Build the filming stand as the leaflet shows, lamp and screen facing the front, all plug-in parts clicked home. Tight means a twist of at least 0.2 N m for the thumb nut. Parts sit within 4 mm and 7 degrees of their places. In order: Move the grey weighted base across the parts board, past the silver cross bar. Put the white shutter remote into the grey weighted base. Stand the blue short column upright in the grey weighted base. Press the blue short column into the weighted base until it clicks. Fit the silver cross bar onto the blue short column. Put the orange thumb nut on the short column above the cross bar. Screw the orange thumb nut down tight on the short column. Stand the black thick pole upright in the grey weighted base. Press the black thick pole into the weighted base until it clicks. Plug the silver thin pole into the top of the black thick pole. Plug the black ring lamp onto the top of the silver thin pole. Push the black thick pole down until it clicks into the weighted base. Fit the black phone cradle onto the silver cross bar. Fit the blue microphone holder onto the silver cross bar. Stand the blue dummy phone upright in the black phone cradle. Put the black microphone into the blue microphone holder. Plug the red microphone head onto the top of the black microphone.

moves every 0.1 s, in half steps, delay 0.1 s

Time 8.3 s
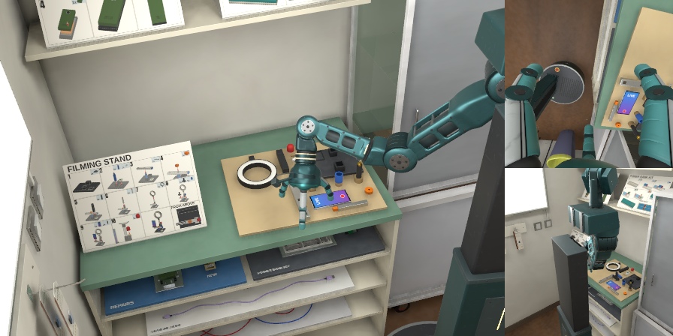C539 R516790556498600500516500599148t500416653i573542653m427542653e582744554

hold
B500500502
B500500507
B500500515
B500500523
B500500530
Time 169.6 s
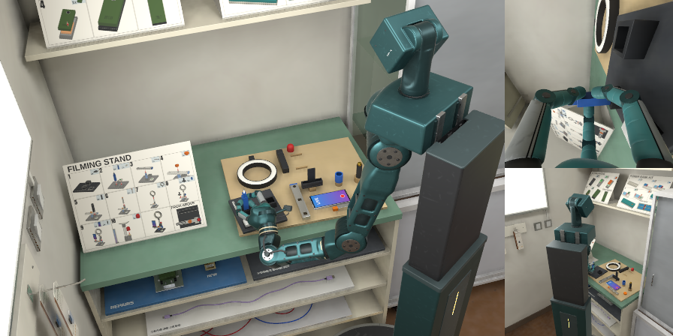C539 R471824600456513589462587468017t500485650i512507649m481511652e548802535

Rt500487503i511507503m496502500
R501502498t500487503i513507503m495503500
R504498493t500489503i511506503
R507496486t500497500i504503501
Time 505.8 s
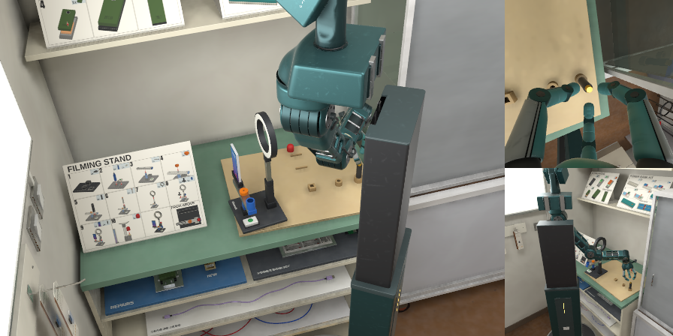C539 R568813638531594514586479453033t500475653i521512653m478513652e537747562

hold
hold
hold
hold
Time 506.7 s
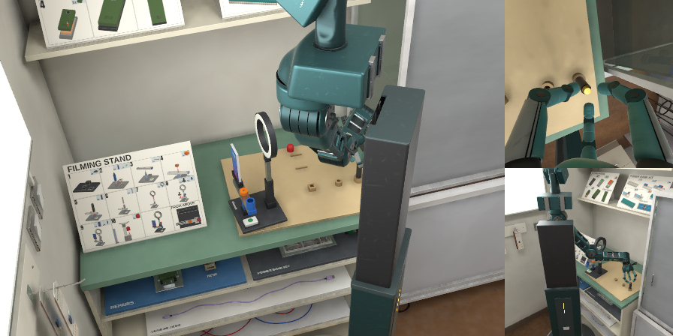C539 R569817638531594513586478454033t500475653i521512653m478513652e538745563

R503540500
R500536500
R500524500
R500514500
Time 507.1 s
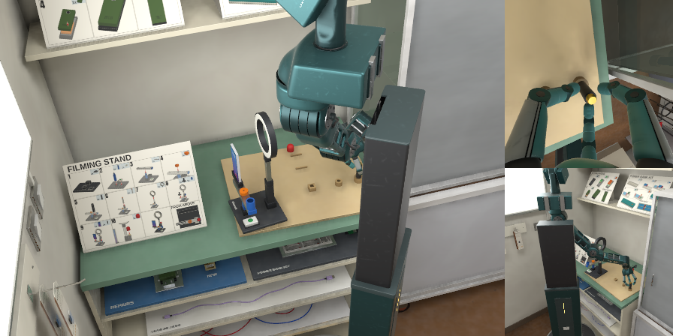C539 R570825638531594514586478453033t500475653i521512653m478513652e540743566

hold
hold
hold
Rt500506500i495497500m505497500
Rt500511500i491495500m509495500
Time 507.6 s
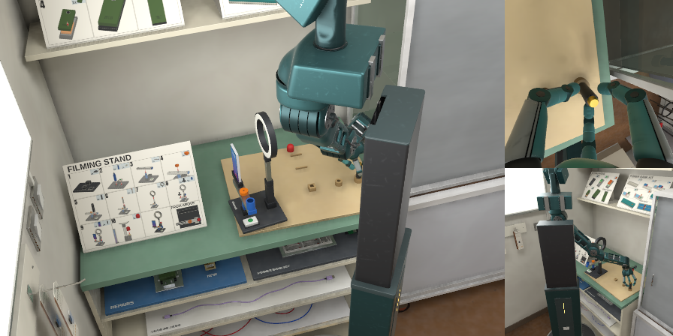C539 R570826638531594514586478453033t500475653i521512653m478513652e541742567

Rt500504498i495497498m505497498
Rt500501500i498499500m501499500
Rt500502499i498499499m502499499
Rt500508498i492495497m508495497
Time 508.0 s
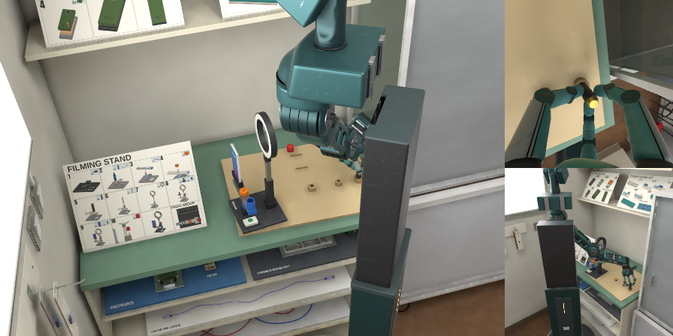C539 R570826638531594514586478453020t500481652i516509652m484509652e541742567

Rt500512495i486492493m514492493
Rt500513494i484491491m516491491
hold
hold
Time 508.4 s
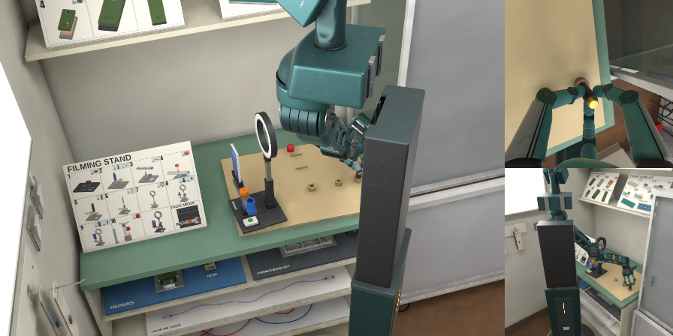C539 R570826638531594514586478453015t500484652i514508652m486508652e541742567

R500494500
R500486500
R498474501
R493466504499500498500
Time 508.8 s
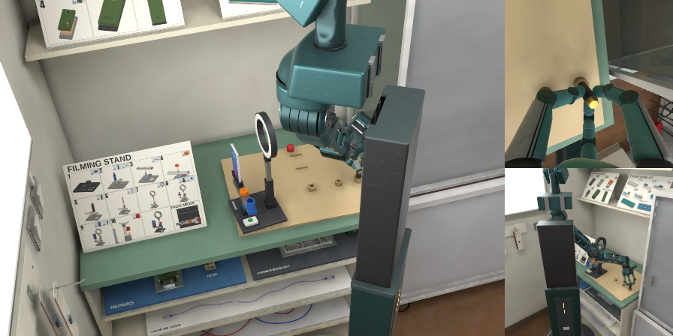C539 R570824638531594514586479453015t500484652i514508652m486508652e540742566

R478460514494502500500
R461456525490502498500
R439452539486504496500
R420452545482504494500
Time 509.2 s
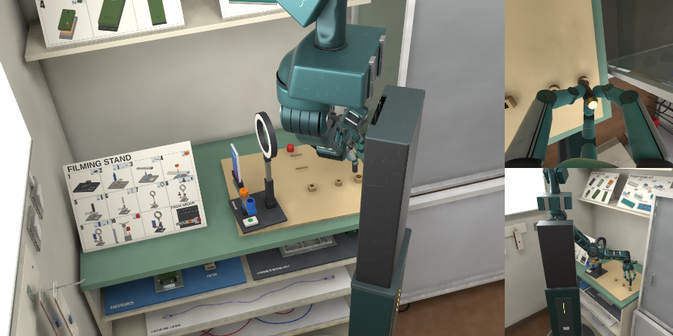C539 R564816641532594510585475453015t500484652i513508651m486508652e537743567

R410450545482504494500
R405448539484504493500
R404448532486506493500
R400446528489504493500
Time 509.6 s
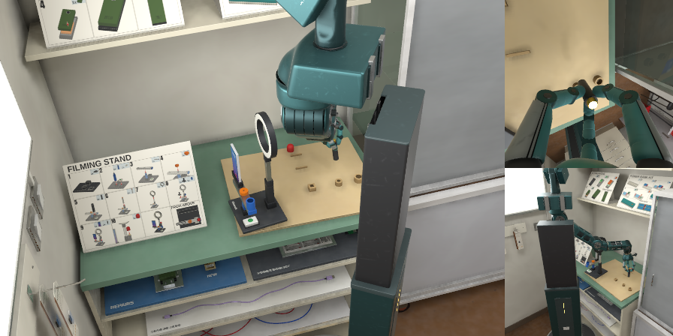C539 R546805650537593497582466454015t500484652i513508651m486508652e529734578

R399446520491504492500
R400446515491502492500
R400448509492502491500
R398448503495502491500
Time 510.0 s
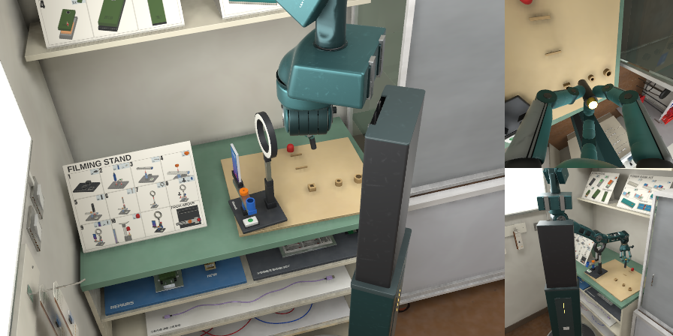C539 R526794653542590490579458455015t500484652i513508651m486508652e517727585

R395450495495502491500
R397450488496502493500
R398450479498502491500
R400452472499500490500
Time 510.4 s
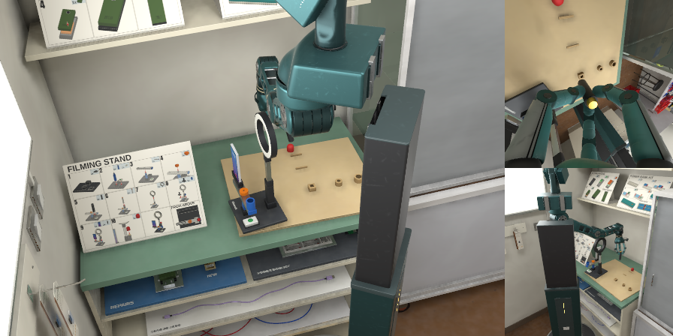C539 R505784652547587487576452455015t500484652i513508651m486508652e504723587

R402456465501500492500
R404458456501500492500
R409462446502500493500
R417466434503500492500
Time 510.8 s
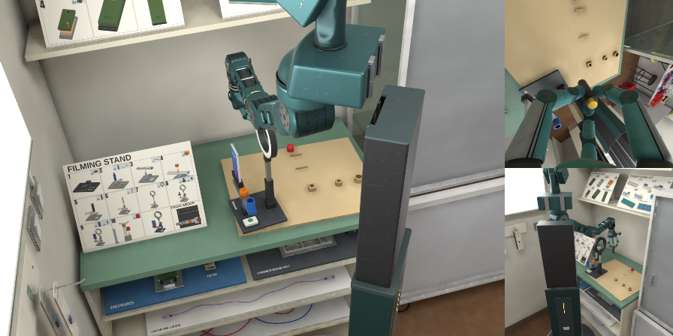C539 R485775644553584488573448455015t500484652i513508651m486508652e492724583

R427472421506500492500
R440478409508500494500
R462488401509500495500
R483498394512502495500
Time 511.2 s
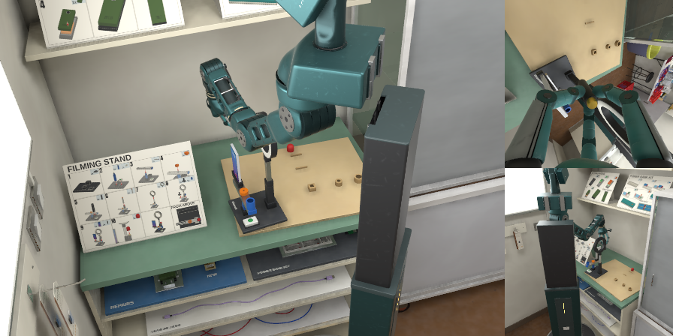C539 R471770628556582492571448452015t500484652i513508651m486508652e483733572

R504512391513502500500
R520522394515504505500
R526538401515508514500
R520550409513510521500i486493492
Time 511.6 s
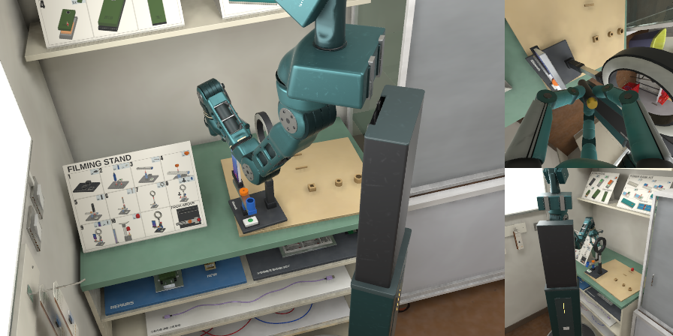C539 R472772606554584501571455446015t500484652i513508651m486508652e486749554

R508558417511512525500
R499562422511514525500
R497558432508512522500
R500548448506508516500
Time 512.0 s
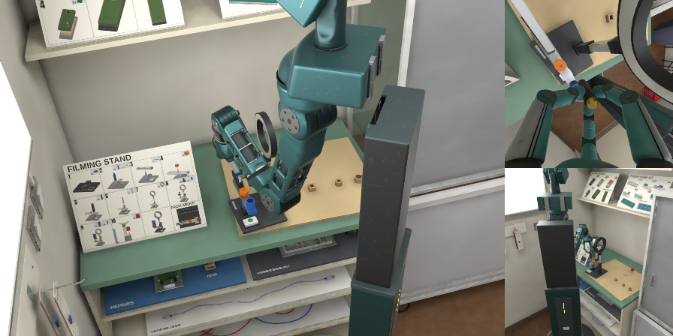C539 R473784589539592504572472436015t500484652i513508651m486508652e498760535

R501532467503504510500
R501520486
hold
R500504500
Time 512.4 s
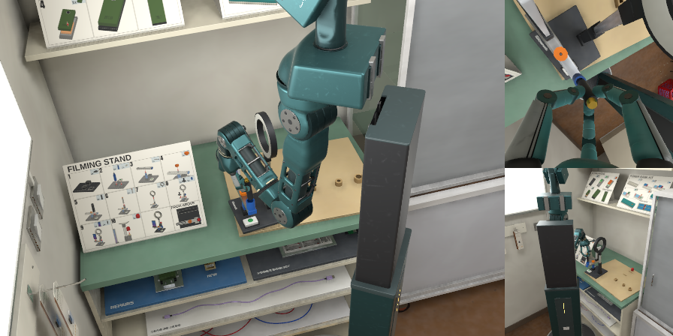C539 R473791583533594505572478434015t500484652i513508651m486508652e505763525

R500500500i486493492
Ri486493492
Ri486493492
Ri486493492
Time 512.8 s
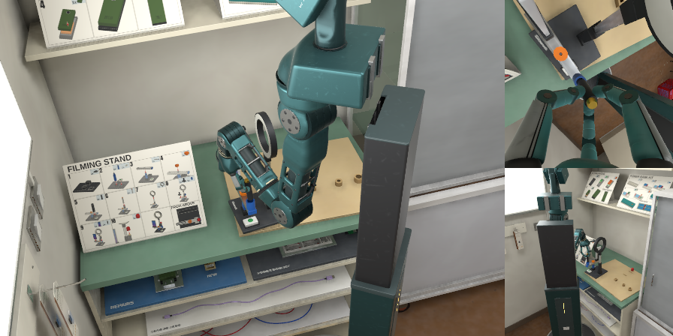C539 R473791583533594505572478434015t500484652i513508651m486508652e505763525

Ri486493493
Ri486493493
Ri486493493
R501500502i486493492
R501502502501500504500i485493492
R504504502499500508500i485493492
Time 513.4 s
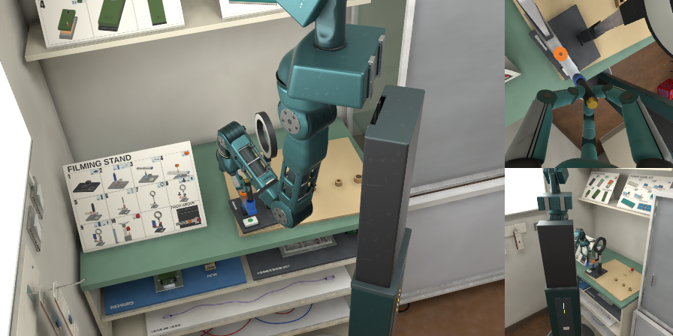C539 R473791584533594505572478434015t500484652i513508651m486508652e505763525

R506504500499500511500i486493492
R506504500498500510500i486493492
R504502502500500506500i486493492
R501502502500500503500i486494493m516491491
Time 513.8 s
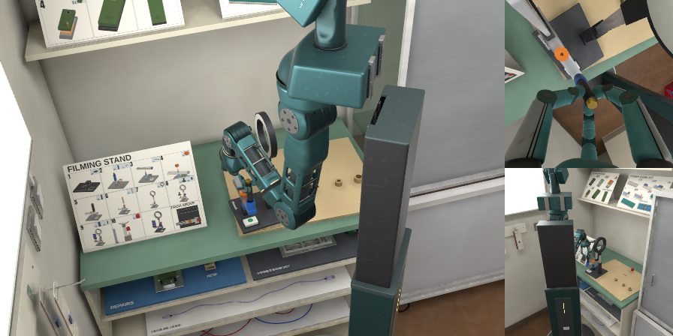C539 R474792584527596504573482434015t500484652i513508651m486508652e508764524

Ri486494493
Ri486494493
Ri486494493
R500498500i486494493
Ri486494493
Ri486494493
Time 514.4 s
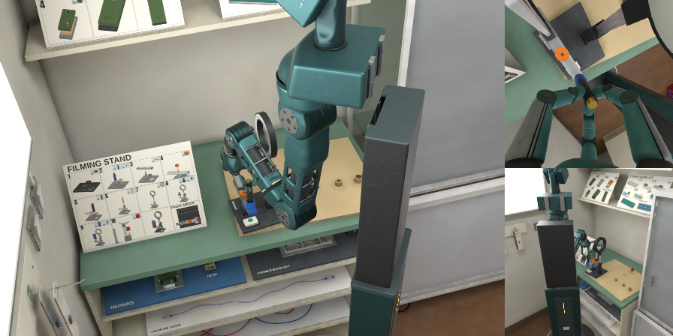C539 R474792584526597504573483434015t500484652i513508651m486508652e508764524

Ri486494493
Ri486494493
R500502500i486494493
R499504498i486494493
R499508498i486494493
R499510498i486494493
R500510500i486494493
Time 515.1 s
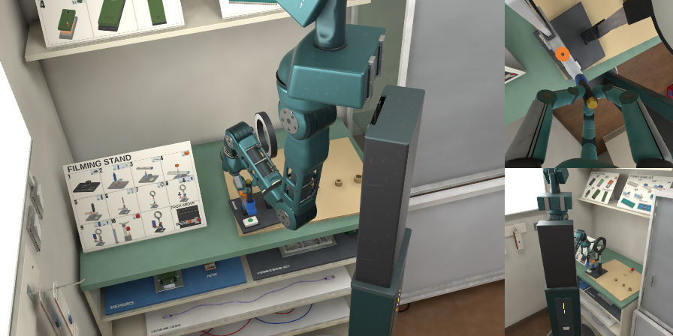C539 R474793584526597504573483434015t500484652i513508651m486508652e508764523

R500506500i486494493
Ri486494493
Ri486494493
Ri486494493
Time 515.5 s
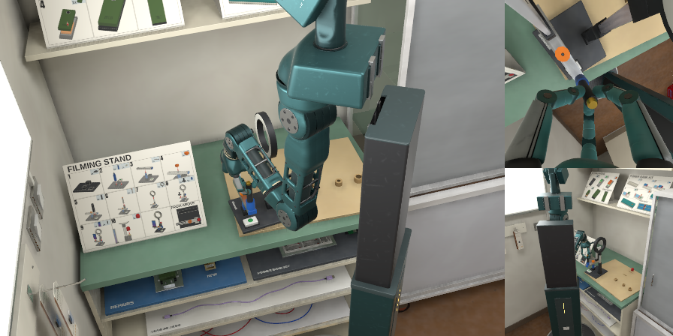C539 R474794584526597504573483434015t500484652i513508651m486508652e508764523

Ri486494493
Ri486494493
R500504500i486494493
R500508500i486494493
R500516500i486494493
R500520500i486494493
R500520500i486494493
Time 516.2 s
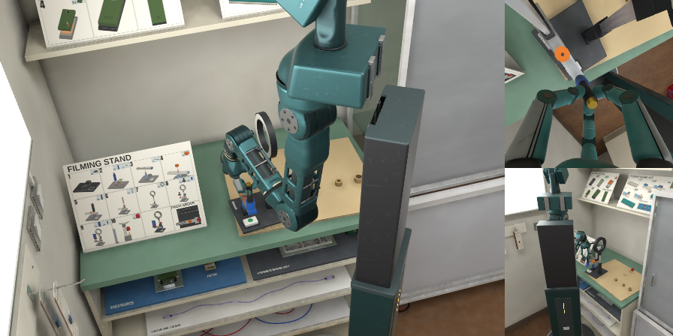C539 R474796584526596504573483434015t500484652i513508651m486508652e509764522

R500518500i486494493
R500512500i486494493
R500506500i486494493
R500504500i486494493
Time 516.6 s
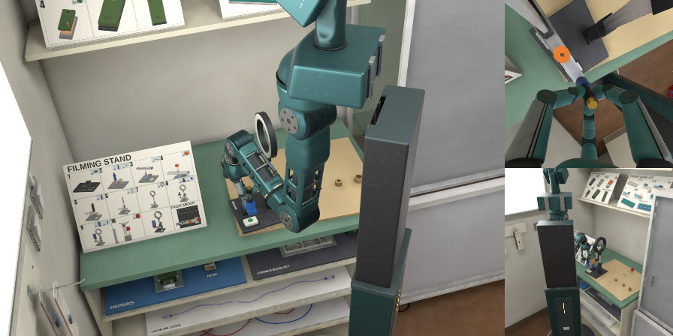C539 R474799584526596504573483434015t500484652i513508651m486508652e510764521

Ri486494493
Ri486494493
Ri486494493
Ri486494493
Ri486494493
Rt499512494i486494493
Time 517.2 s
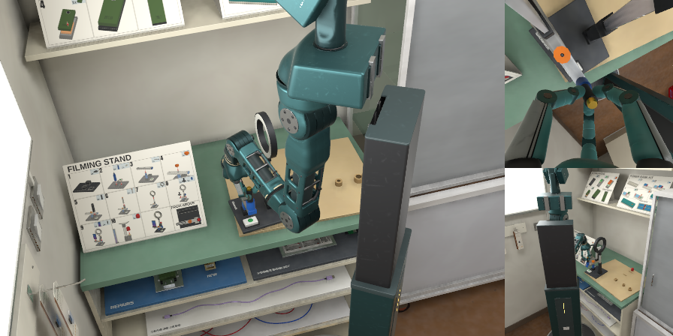C539 R474800584526597504573483434015t500484652i513508651m486508651e510764521

Ri486494493
Rt500509496i489496495m512493494
Rt500503498i496499498m504498498
Rt500499500i501500500m499500500
Rt500499500m499501500
Rt500498500i501501500m499501500
Rt500498500i502501500m498501500
Rt500496500i503502500m497502500
Rt500497500
Rt500497500i503502500
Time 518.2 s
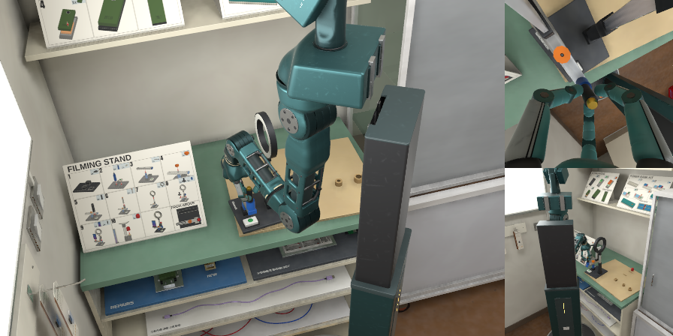C539 R474800584526597504573483434024t500480652i517510652m482510652e510764521

hold
Ri502501501m499501501
Rt500499501
R500498500
R500494500
R500488500
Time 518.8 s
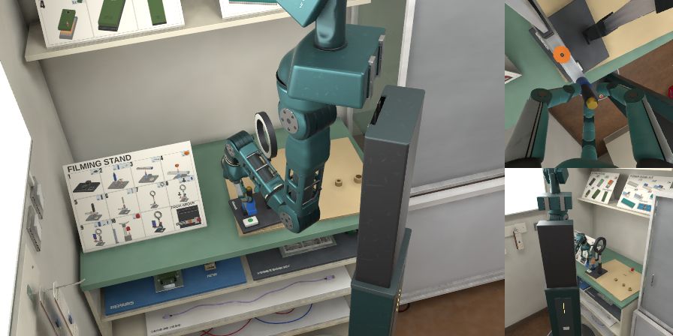C539 R474800584526597504573483434030t500477653i520512653m480512653e510764521

R500476500
R498464501501500502500
R491450508
R483440514504502502500t500498500i502501500m498501500
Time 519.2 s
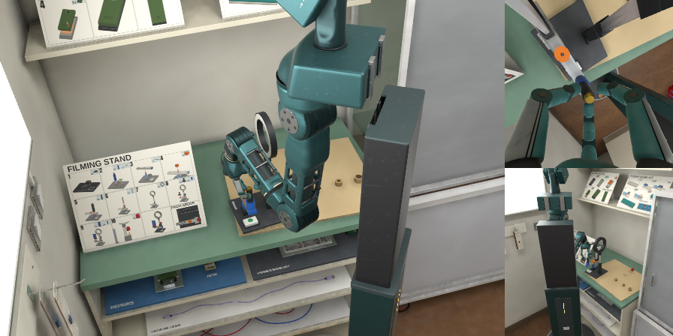C539 R474795584525597505573484434030t500477653i520512653m480512653e509764522

R471426525508506503500t500494500i505503500m495503500
R463416534511508507500
R464408541513510510500
R471406543515512508500
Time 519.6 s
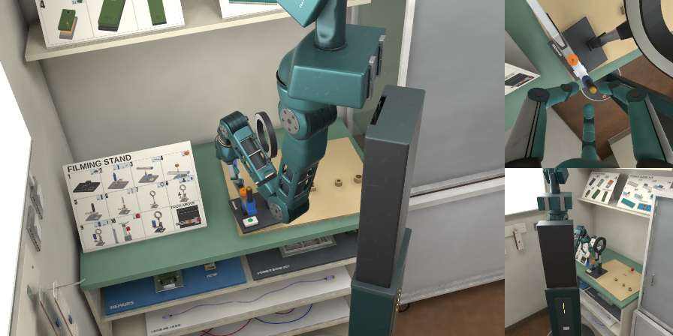C539 R468781589523597509572490431038t500472653i524514653m476514653e502762530

R481402548515512508500
R489402549515512508500
R500404552515512508500
R507404554515512508500
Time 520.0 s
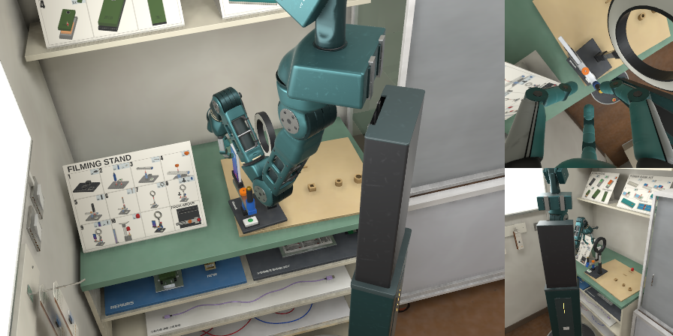C539 R464761598517597517566502425041t500471653i525514653m475514653e492756542

R517408554516512510500
R530412553518512508500
R547422552519514510500
R563434549519514510500
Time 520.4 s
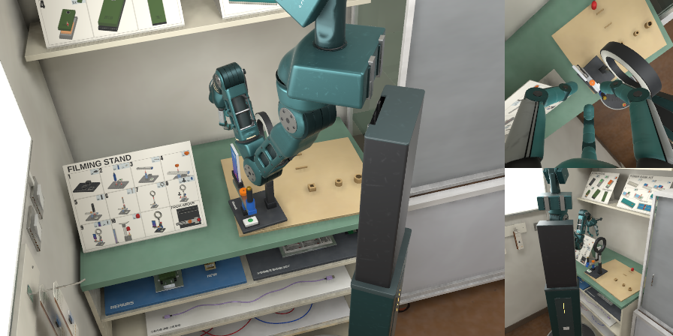C539 R467742610513595527559515420041t500471653i525515653m475514653e487749555

R580452545518514511500
R593468541516516510500
R602484536516518507500
R605496531514518504500
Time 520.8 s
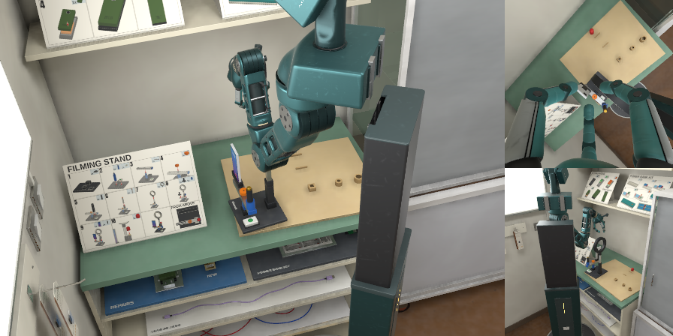C539 R482731620509592538548529417041t500471653i525515653m475514653e494746564

R601506526508516503500
R593512523505516503500
R571512515504512502500
R547510509503508503500
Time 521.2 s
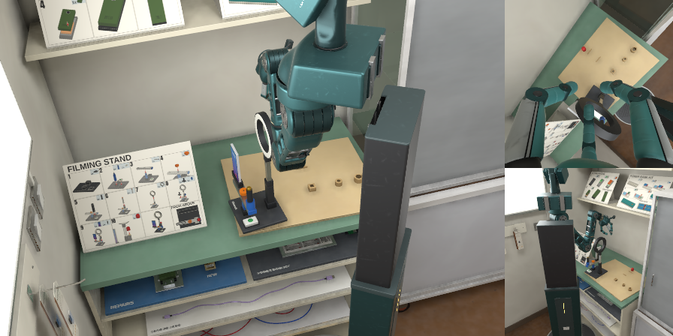C539 R503732626511590543537536415041t500471653i525515653m475514653e507748564

R524504506501504502500
hold
hold
R499500498
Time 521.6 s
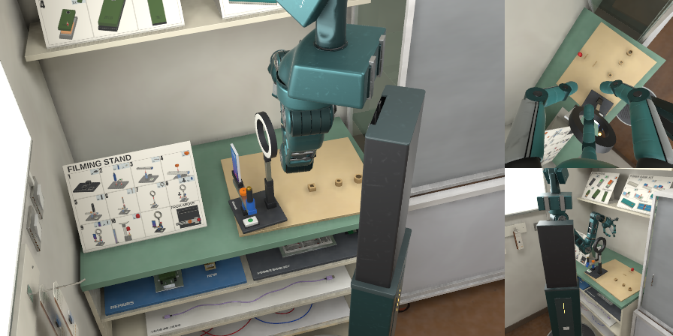C539 R509733627511589543534538414041t500471653i525515653m475514653e511749563

hold
B500500493
B500500481
B500500465
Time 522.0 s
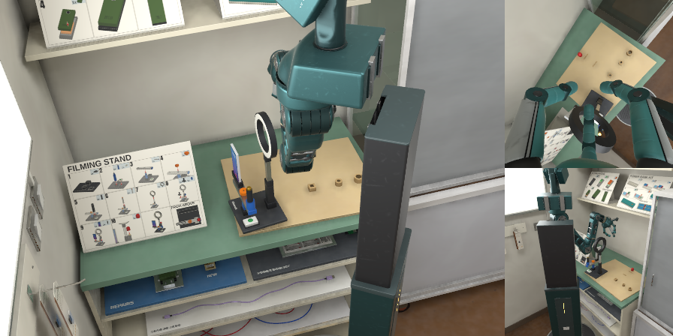C539 R510733627512589543533538414041t500471653i525515653m475514653e511749563

R501500501 B500500452
R504500502 B500500440
R504500501500502500500 B500500431
B500500425
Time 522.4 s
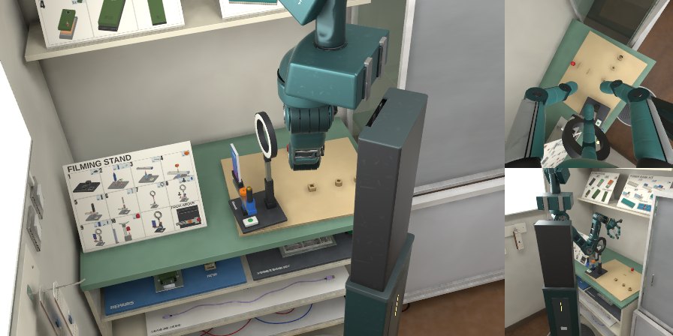C539 R525733629517589542522538410041t500471653i525515653m475514653e518749565

B500500422
B500500420
B500500422
B500500427
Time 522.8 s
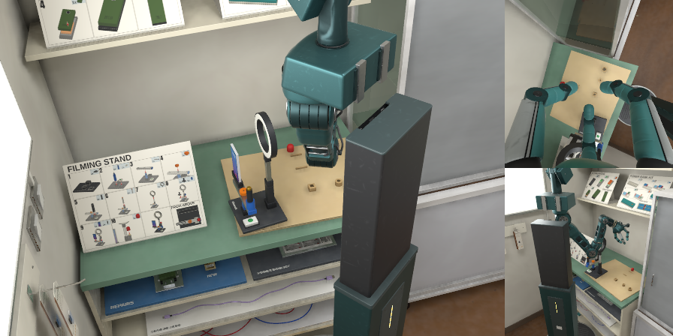C539 R552733628526589537502538407041t500471653i525515653m475514653e531749567

B500500434
B500500444
R498500499 B500500456
B500500470
